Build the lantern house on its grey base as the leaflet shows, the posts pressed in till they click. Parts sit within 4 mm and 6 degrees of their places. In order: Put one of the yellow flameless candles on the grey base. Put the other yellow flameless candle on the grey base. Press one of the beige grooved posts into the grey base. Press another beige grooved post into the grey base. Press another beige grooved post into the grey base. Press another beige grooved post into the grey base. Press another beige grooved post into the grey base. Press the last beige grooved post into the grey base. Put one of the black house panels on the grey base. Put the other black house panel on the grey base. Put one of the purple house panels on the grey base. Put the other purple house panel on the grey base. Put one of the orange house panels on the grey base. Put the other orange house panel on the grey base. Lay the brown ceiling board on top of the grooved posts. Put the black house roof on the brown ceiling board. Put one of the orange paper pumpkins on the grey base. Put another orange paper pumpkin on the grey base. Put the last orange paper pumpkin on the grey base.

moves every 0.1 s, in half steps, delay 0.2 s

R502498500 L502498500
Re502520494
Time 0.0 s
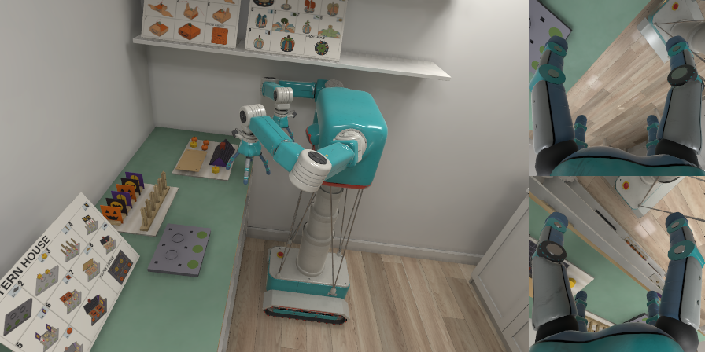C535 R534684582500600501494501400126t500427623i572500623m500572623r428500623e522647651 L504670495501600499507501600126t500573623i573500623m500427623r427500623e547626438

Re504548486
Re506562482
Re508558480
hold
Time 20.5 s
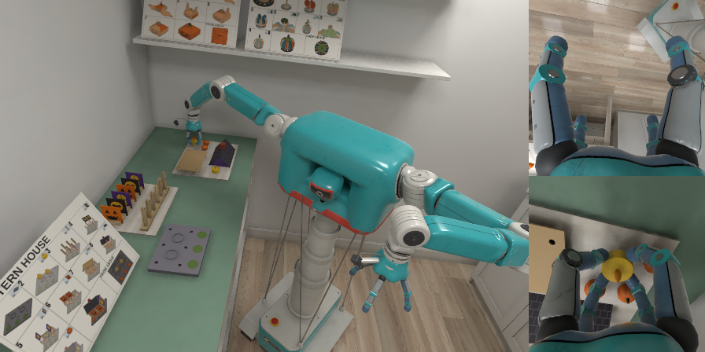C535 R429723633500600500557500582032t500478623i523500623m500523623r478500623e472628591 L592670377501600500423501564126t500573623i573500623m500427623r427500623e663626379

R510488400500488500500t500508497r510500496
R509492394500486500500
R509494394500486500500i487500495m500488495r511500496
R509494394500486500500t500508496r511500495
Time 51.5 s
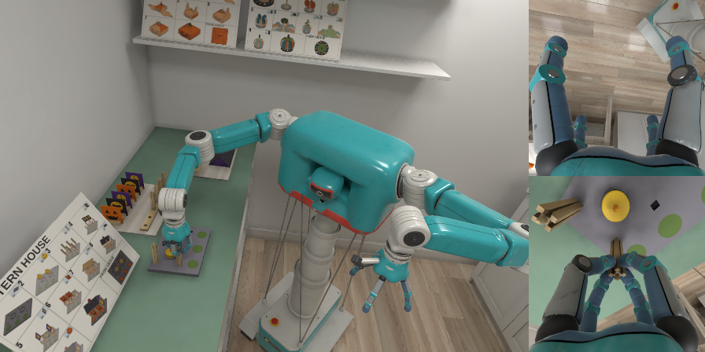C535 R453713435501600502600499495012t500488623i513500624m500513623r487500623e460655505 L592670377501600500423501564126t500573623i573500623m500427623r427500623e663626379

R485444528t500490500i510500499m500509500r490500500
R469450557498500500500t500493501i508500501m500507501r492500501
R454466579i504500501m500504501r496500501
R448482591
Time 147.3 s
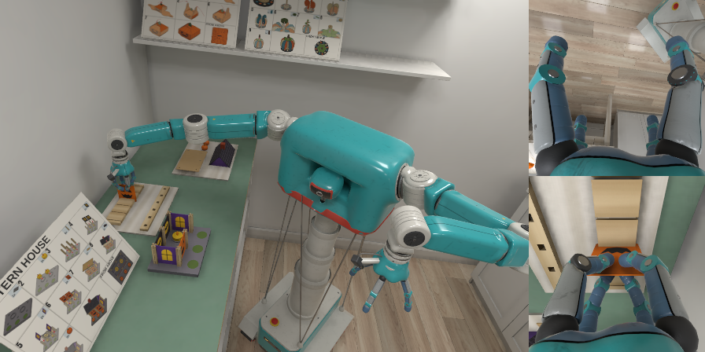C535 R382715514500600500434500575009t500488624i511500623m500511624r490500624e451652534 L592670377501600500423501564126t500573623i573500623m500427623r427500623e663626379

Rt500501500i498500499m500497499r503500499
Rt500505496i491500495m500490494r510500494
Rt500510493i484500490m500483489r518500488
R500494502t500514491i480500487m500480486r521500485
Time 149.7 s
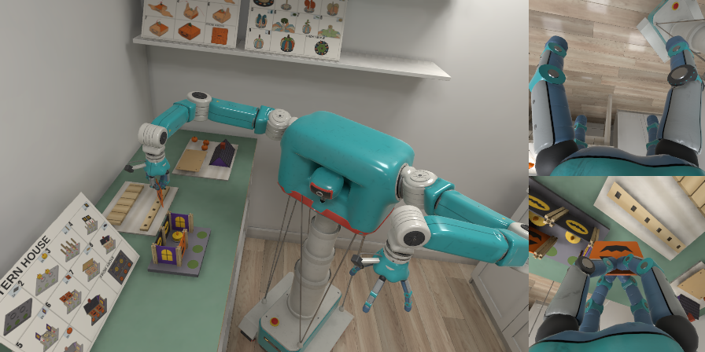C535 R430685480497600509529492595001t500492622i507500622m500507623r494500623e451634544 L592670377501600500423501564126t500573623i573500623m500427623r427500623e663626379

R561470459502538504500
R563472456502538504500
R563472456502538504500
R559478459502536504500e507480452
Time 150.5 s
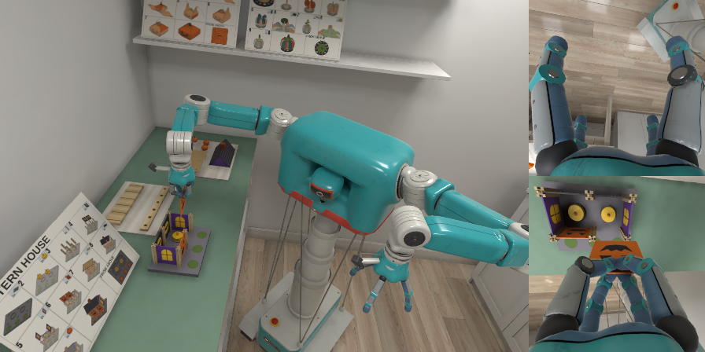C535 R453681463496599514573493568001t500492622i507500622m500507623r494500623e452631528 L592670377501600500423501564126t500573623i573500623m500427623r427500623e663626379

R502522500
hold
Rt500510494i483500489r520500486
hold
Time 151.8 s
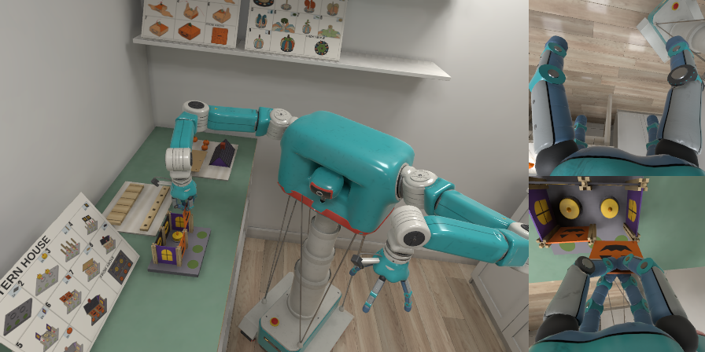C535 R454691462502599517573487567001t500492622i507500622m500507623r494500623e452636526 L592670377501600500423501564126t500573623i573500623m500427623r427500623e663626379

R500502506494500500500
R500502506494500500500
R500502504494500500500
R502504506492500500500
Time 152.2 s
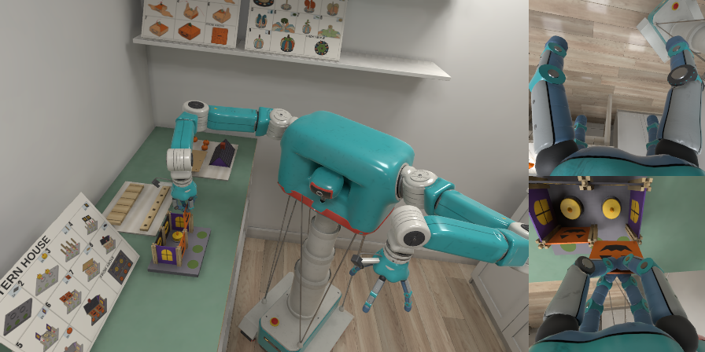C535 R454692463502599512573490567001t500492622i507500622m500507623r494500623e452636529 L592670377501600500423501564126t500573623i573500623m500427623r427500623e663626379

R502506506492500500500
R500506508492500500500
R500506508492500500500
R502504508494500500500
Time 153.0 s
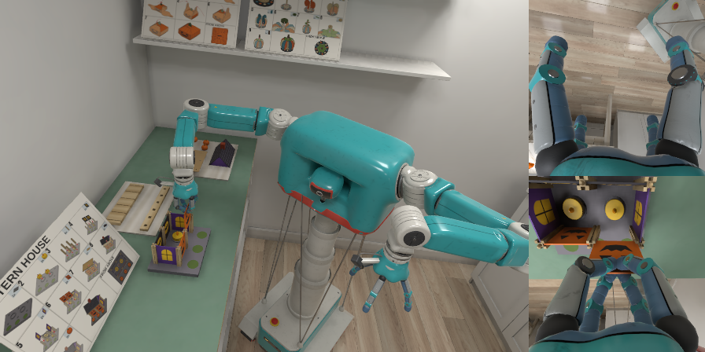C535 R455695465502600504573496568001t500492622i507500622m500507623r494500623e451637535 L592670377501600500423501564126t500573623i573500623m500427623r427500623e663626379

R500500502t500507496i486501491m499483489r518501488
R500514502t500505498i489501494m499487492r514501491
R500532502498500500500t500503499i492501496m499490494r511501493
R502542502t500502499i495501497m499492495r509501494
R502546502t500501499i496501498m499493496r508501495
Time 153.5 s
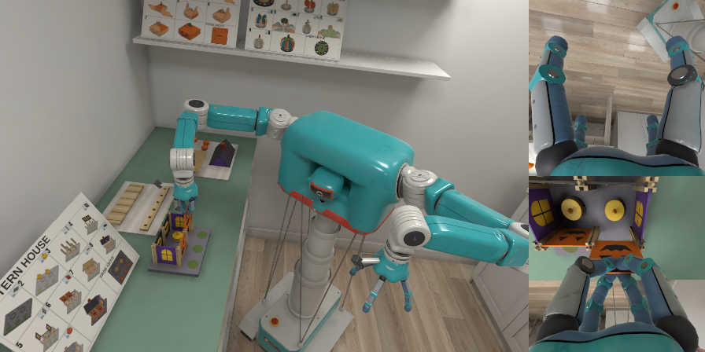C535 R454698465502600503573496568002t500492623i508500623m500507623r493500623e451639535 L592670377501600500423501564126t500573623i573500623m500427623r427500623e663626379

R502546502i497501498m499494496r507501496
R500544502t500501500i497501499m499495497r506501497
R500536502i498501499m499495497
R500524500t500501500i498501499m499496498r505500497
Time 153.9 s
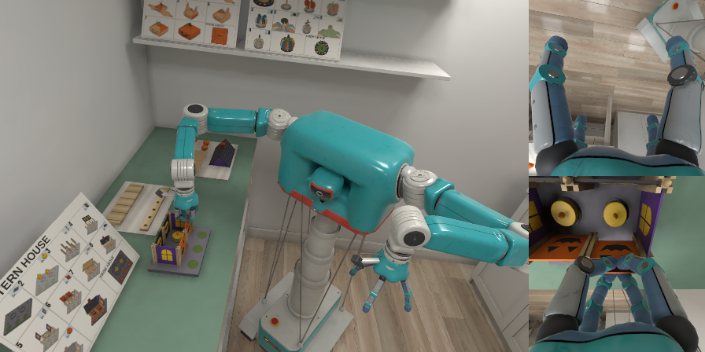C535 R455709465502600503573496568003t500491622i508500623m500508623r493500623e451644535 L592670377501600500423501564126t500573623i573500623m500427623r427500623e663626379

R500512500i498501499m499496498r505500498
Rt500500499i498501499m499496498
Ri499501499m499496498r504500498
Ri499501500m499496499
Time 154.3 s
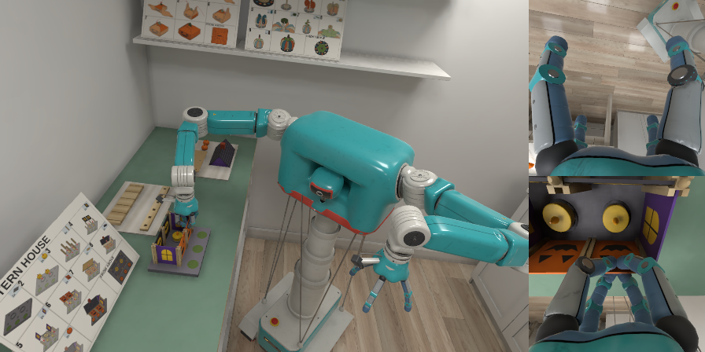C535 R455712465502600503573496568004t500491622i509500623m500508623r493500623e451646534 L592670377501600500423501564126t500573623i573500623m500427623r427500623e663626379

Rt500500501i499501500m499497499
Ri499501500
R500498502t500501500m500498499r502500499
Rt500500499i500500499m500500499r501500500
Rt500498499i502500500m500502500r499500500
Rt500497500i503500500m500503500r497500500
Rt500496500i504500500m500503500r496500500
Rm500503500r497500500
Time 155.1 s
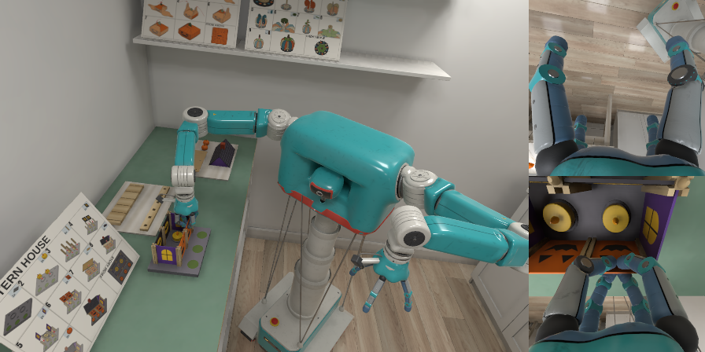C535 R455712465502600503573496568006t500490622i510500623m500509623r491500624e451646535 L592670377501600500423501564126t500573623i573500623m500427623r427500623e663626379

Rt500500499
Rt500501500m500502500r498500500
R502490502t500500501m500502500r497500500
R502478502t500499501
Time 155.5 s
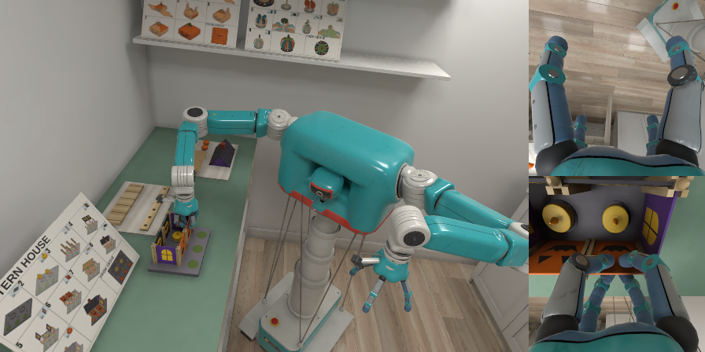C535 R454712465502600503573496568012t500487622i513500623m500512623r488500624e451646535 L592670377501600500423501564126t500573623i573500623m500427623r427500623e663626379

R502464500i501500501
R502454500t500499500
R502454502i501500500
R500464502
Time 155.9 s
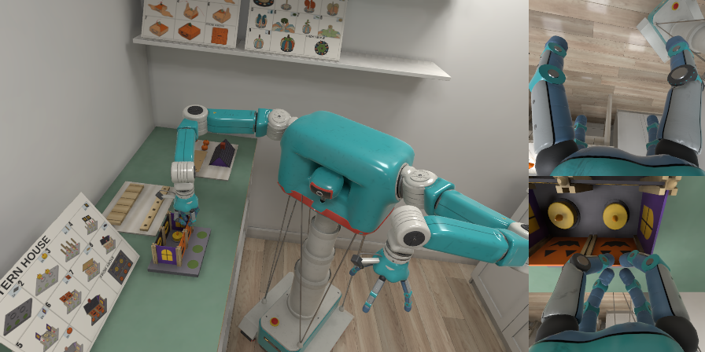C535 R455706465502600503573496568014t500486623i514500623m500514623r486500624e451643535 L592670377501600500423501564126t500573623i573500623m500427623r427500623e663626379

R500476502
hold
hold
R502496500
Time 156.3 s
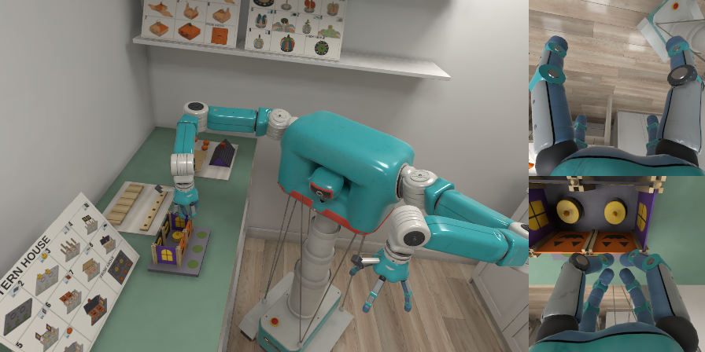C535 R455701465502600503573496568015t500486623i514500623m500514623r486500624e451641536 L592670377501600500423501564126t500573623i573500623m500427623r427500623e663626379

hold
R502494494t500504500i496500500m500495500r505500499
R500492480498502502500
R499490466496502504500t500504500i496500500m500496500r504500500
R501490454496502504500t500505497i492500496m500492495r508500496
R503498460t500501500i498500500m500499500r501500500
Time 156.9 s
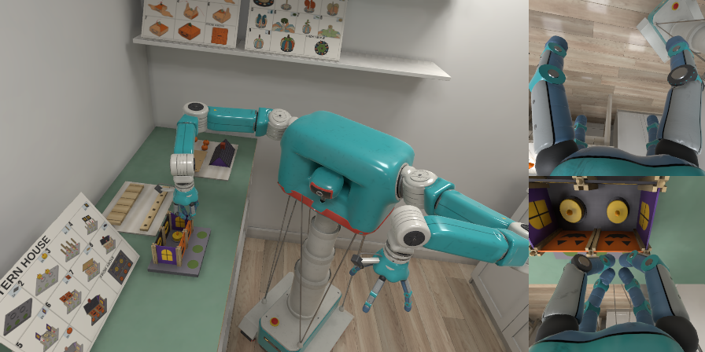C535 R454700462501600502574498568008t500489623i511500623m500510623r489500623e451641532 L592670377501600500423501564126t500573623i573500623m500427623r427500623e663626379

R501512478498500500500t500504498i494500497m500493497r507500497
R500516494m500493497r506500497
R500508502t500498501i501500501m500501501r499500501
Rt500499501
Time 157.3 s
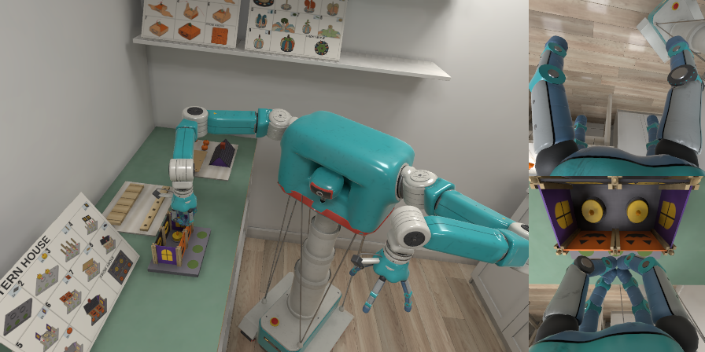C535 R454702455500600500574499567002t500492622i508500622m500507622r492500622e452643527 L592670377501600500423501564126t500573623i573500623m500427623r427500623e663626379

Rt500499501i501500501
hold
R500506502
R502520502
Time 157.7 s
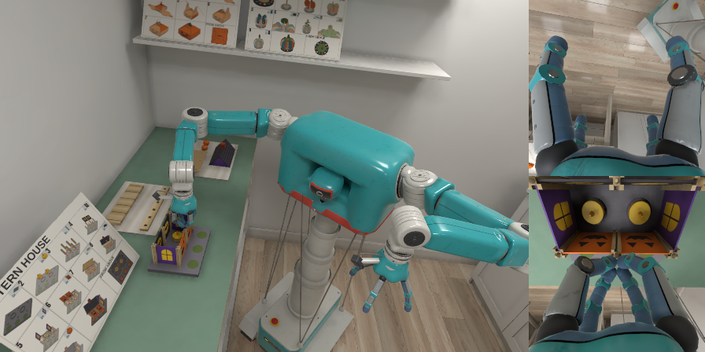C535 R454702455500600500574500567005t500491623i509500623m500509623r491500623e452643527 L592670377501600500423501564126t500573623i573500623m500427623r427500623e663626379

R502528500
R502526500
R500522502
R502522502
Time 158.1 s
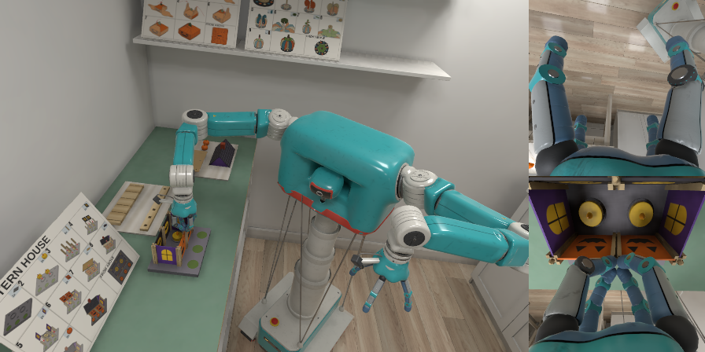C535 R455707455500600500574500567005t500491623i509500623m500509623r491500623e452645527 L592670377501600500423501564126t500573623i573500623m500427623r427500623e663626379

R500526502500502500500m500501500
hold
hold
R500508502
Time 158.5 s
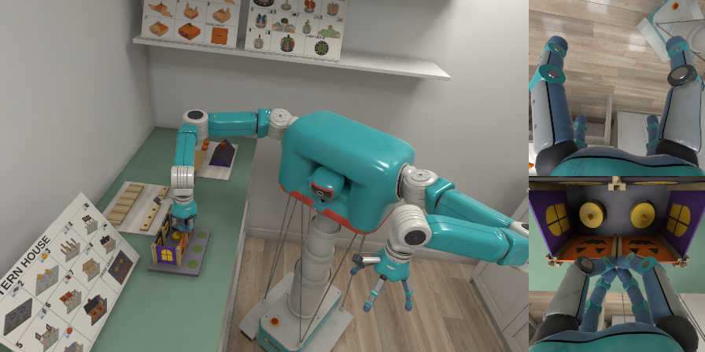C535 R455708455499600499574501567005t500491623i510500623m500509623r491500623e452646527 L592670377501600500423501564126t500573623i573500623m500427623r427500623e663626379

R500490504m500501501
R500474502
R502462502
R504472502m500499500
hold
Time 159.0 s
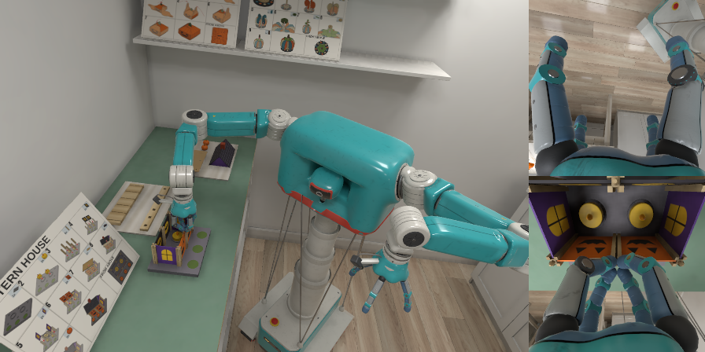C535 R454705455500600500575500567006t500491623i509500623m500510623r491500623e452644527 L592670377501600500423501564126t500573623i573500623m500427623r427500623e663626379

R500496500
hold
hold
hold
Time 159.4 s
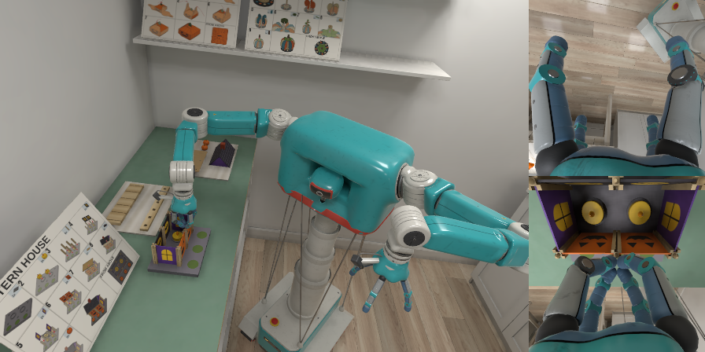C535 R454702455500600500575500567005t500491623i509500623m500509623r491500623e452643527 L592670377501600500423501564126t500573623i573500623m500427623r427500623e663626379

R500494518
R503488536
R503480558
R506478572
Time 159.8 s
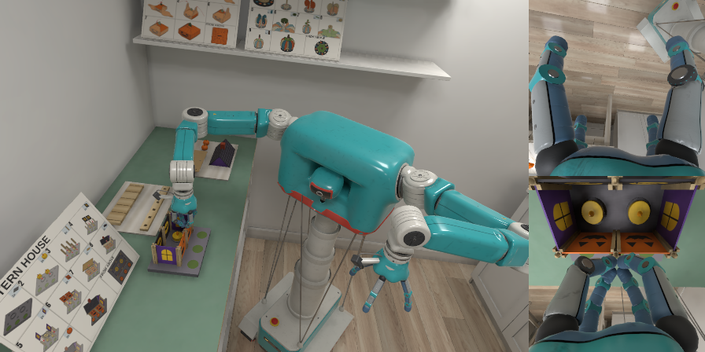C535 R455702457500600500575500567005t500491623i509500623m500509623r491500623e451642531 L592670377501600500423501564126t500573623i573500623m500427623r427500623e663626379

R504484574
R504496566
R503510542e503492538
R502522518502498500500e500502514
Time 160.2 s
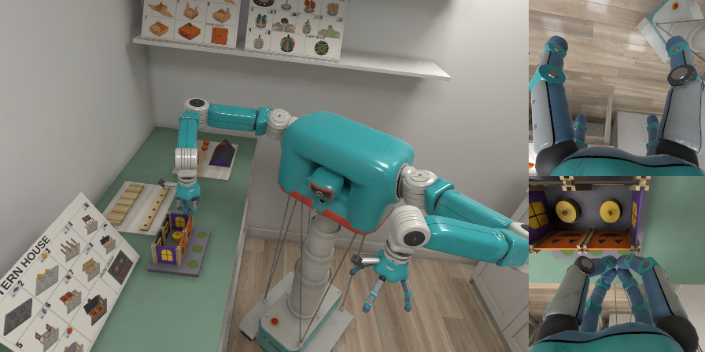C535 R455699471500600500575500567005t500491623i509500623m500509623r491500623e451638545 L592670377501600500423501564126t500573623i573500623m500427623r427500623e663626379

R502516502e500502498
R500506500
hold
hold
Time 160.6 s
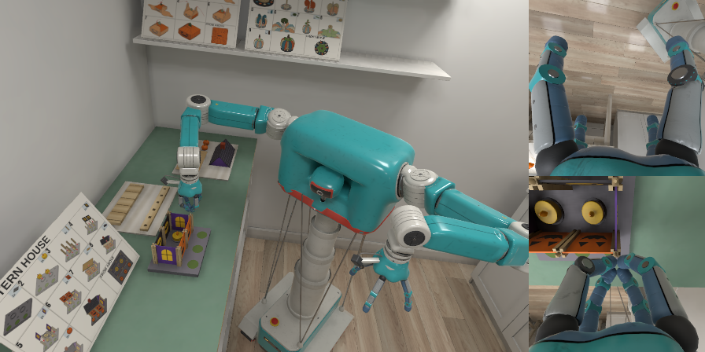C535 R456702475500600500574500567005t500491623i509500623m500509623r491500623e451638546 L592671377501600500423501564126t500573623i573500623m500427623r427500623e663626379

R494500520500504500500t500496500i504500500m500504500r496500500
R485502542500508500500t500488500i512500500m500513500r488500500
R474504567498514500500m500512500
R466506583500516500500
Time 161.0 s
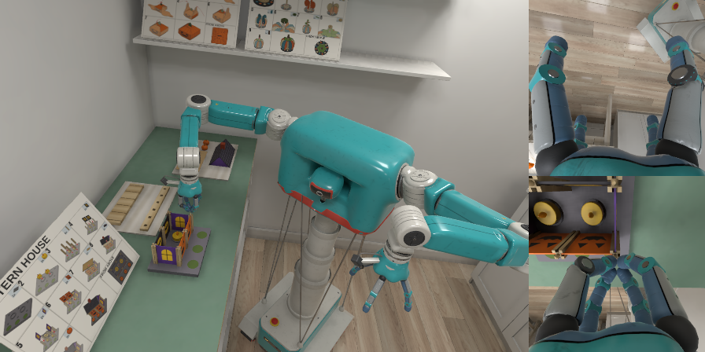C535 R454703478500600501575500566009t500488623i511500623m500511623r489500623e452637551 L592670377501600500423501564126t500573623i573500623m500427623r427500623e663626379

R462508593500518500500
R460508595500518500500
R462508597500520500500
R466508599500520500500
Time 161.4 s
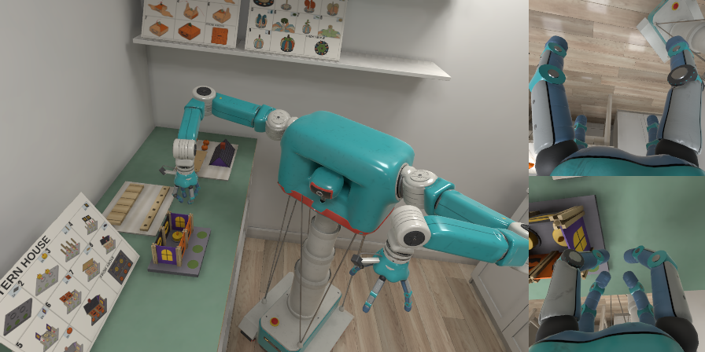C535 R447705495500600500583500556029t500479623i521500623m500521623r479500623e457633567 L592670377501600500423501564126t500573623i573500623m500427623r427500623e663626379

R468508601500520500500
R472508599500518500500
R476508601500518500500
R480508603500520500500
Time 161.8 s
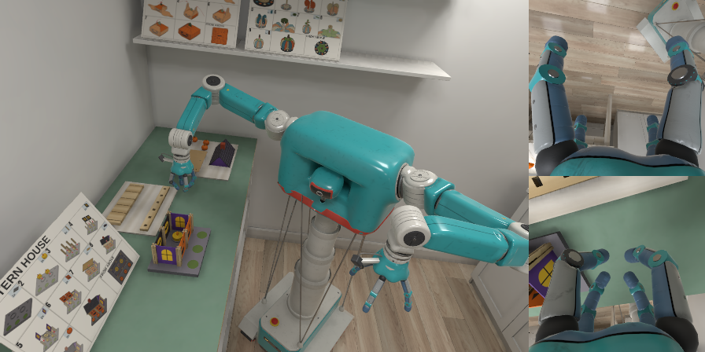C535 R440707516500600500590500543030t500479623i521500623m500522623r479500623e465625581 L592670377501600500423501564126t500573623i573500623m500427623r427500623e663626379

R482508602500520500500
R486508602502518500500
R491508604502518500500
R492508602500520500500
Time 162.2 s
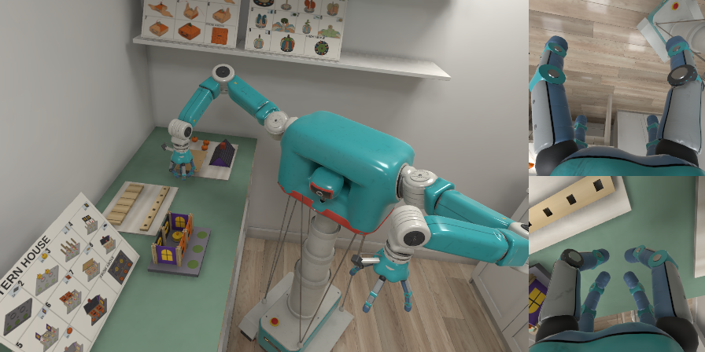C535 R435709538500600500595500530030t500479623i521500623m500522623r479500623e474617589 L592670377501600500423501564126t500573623i573500623m500427623r427500623e663626379

R497508604500520502500
R501508604500518500500e532482519
R501508604500518500500
R500510602500520500500
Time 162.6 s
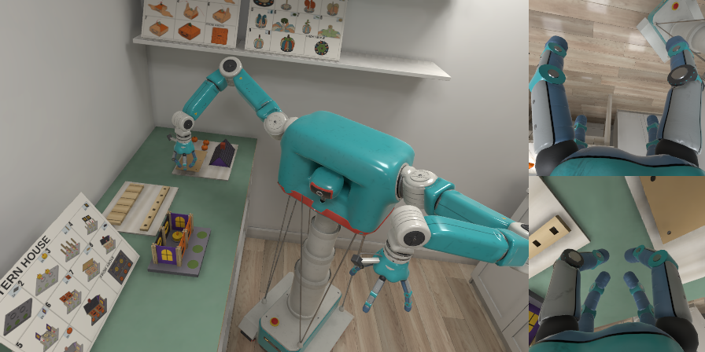C535 R434711561500600500599500516030t500479623i521500623m500522623r479500623e482611593 L592670377501600500423501564126t500573623i573500623m500427623r427500623e663626379

R503510604500520500500
R500510602500518500500
R500518592500516500500
R500528576500514500500
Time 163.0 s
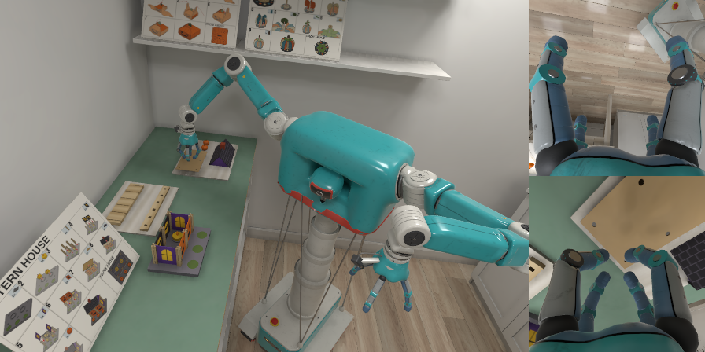C535 R434714583500600500600500501030t500479623i521500623m500522623r479500623e485610595 L592670377501600500423501564126t500573623i573500623m500427623r427500623e663626379

R501536544
R500536514
R500522502502500500500
R500506500
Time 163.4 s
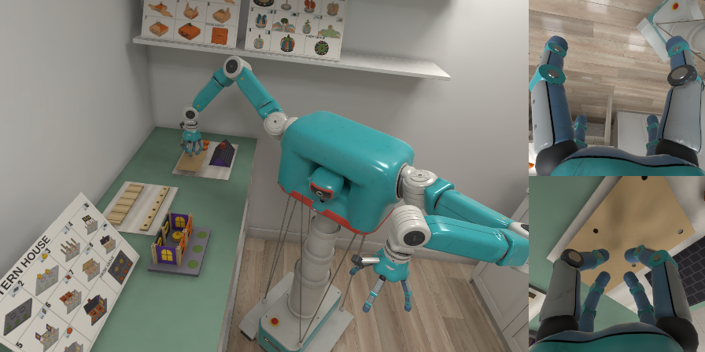C535 R434720596500600499600500494030t500479623i521500623m500522623r479500623e482613595 L592670377501600500423501564126t500573623i573500623m500427623r427500623e663626379

hold
R502498500
Rt500499500i501500500r499500500
Rt500492502i511500503m500507502r489500503
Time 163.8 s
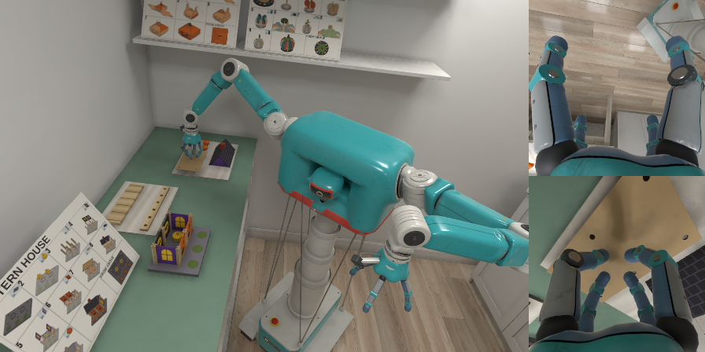C535 R434722596500600500600500494030t500479623i521500623m500522623r479500623e482614594 L592670377501600500423501564126t500573623i573500623m500427623r427500623e663626379

Rt500476505i534500504m500524504r463500503
Rt500462503i556500496m500540502r444500496
Rt500461499i555500488m500543498r440500484
Rt500471495i538500486m500531495
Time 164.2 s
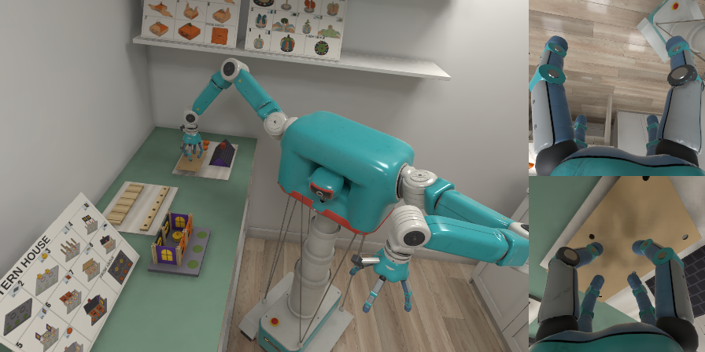C535 R434722596500600500600500494073t500456628i551500628m500542628r447500628e482614594 L592670377501600500423501564126t500573623i573500623m500427623r427500623e663626379

Rm500516496r479500487
Ri511500493r490500492
Ri509500494
R500500500t500505500i507500494m500497500
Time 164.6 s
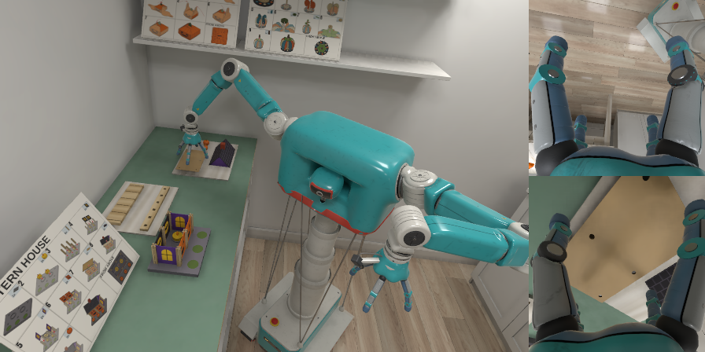C535 R434722596500600500600500494126t500428623i589500614m500572624r407500611e482614594 L592670377501600500423501564126t500573623i573500623m500427623r427500623e663626379

R500514498m500495500
R500528498t500505500
R500534500t500504499m500497499
R500530502t500503500m500496500
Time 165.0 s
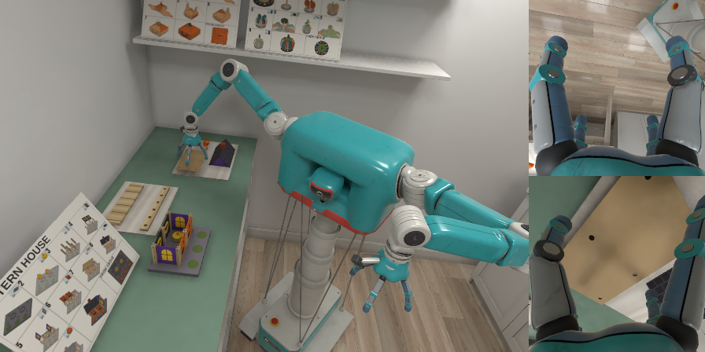C535 R434725595500600500600500494122t500433623i593500611m500568624r404500609e480616594 L592670377501600500423501564126t500573623i573500623m500427623r427500623e663626379

R502518500t500503500m500496500
Rt500503500m500496500
Rt500503500m500496500
Rt500503500m500496500
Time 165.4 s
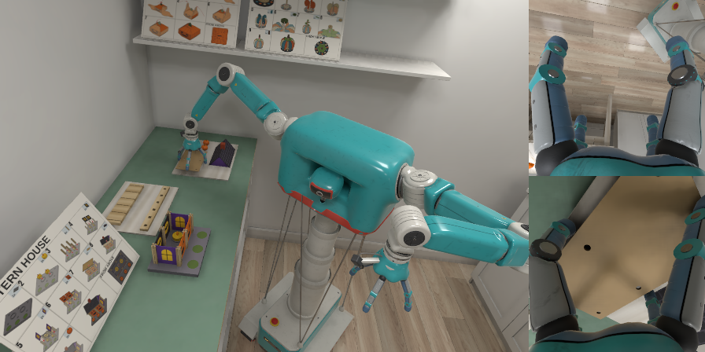C535 R434730596500600501600500494113t500437623i593500611m500563624r404500609e477618593 L592670377501600500423501564126t500573623i573500623m500427623r427500623e663626379

Rt500498500m500496500
Rm500496500
Rt500501500m500499500
R500494502t500507501i502500498m500493501r501500501
R500476500t500512501i499500501m500485501r503500503
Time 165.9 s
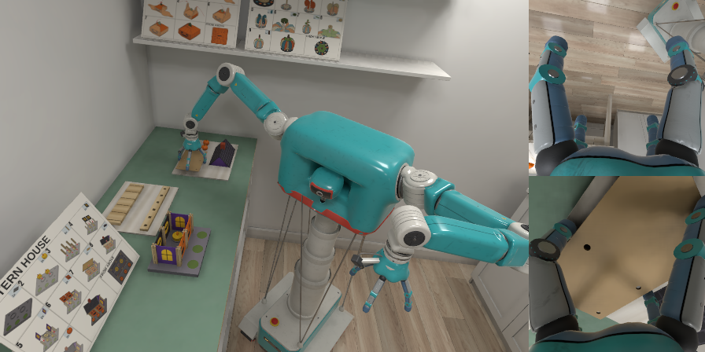C535 R434730596500600501600500494109t500436623i593500611m500559623r404500608e477618593 L592670377501600500423501564126t500573623i573500623m500427623r427500623e663626379

R500456496498496500500t500514502i496500503m500480501r505500504
R501456476498484500500i495500504r505500504
R503466456500472500500t500514501i494500505m500480500r505500504
R501478446500466500500r505500504
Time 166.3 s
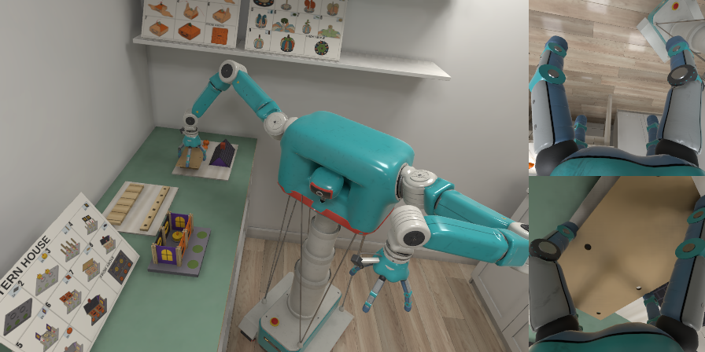C535 R434723593500600500600500499105t500439624i592500612m500557624r405500610e481614594 L592670377501600500423501564126t500573623i573500623m500427623r427500623e663626379

R501484442500462500500i493500505e504498504
R503486440500460500500
R503486442500462502500
R503486442500462500500
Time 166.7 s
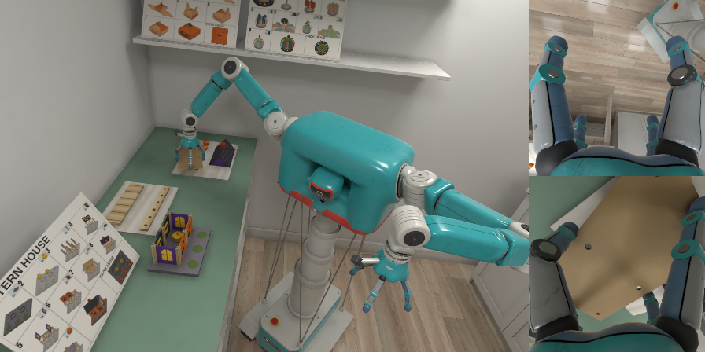C535 R435720581500600500597500526105t500439624i589500614m500557624r405500609e482613595 L592670377501600500423501564126t500573623i573500623m500427623r427500623e663626379

R501486442500462500500
R501486440500462500500
R503488440498462500500
R503488440498462500500
